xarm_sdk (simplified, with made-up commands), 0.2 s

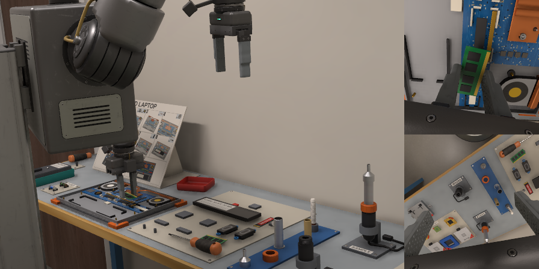R 369 -114 1291, 0 0 -100, 0 100 0, 110. L 273 493 858, 0 0 -100, 98 19 0, 29. Base. Camera -189 -1300 1457, 36 90 -23, 92 -39 -6
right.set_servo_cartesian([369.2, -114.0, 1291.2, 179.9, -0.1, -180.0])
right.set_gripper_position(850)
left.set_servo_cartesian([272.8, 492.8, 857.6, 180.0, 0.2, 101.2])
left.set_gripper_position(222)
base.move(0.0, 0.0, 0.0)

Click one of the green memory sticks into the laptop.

right.set_servo_cartesian([369.1, -113.7, 1291.3, 179.9, 0.0, -180.0])
left.set_servo_cartesian([258.4, 549.0, 857.3, 180.0, 0.2, 105.4])
left.set_gripper_position(146)
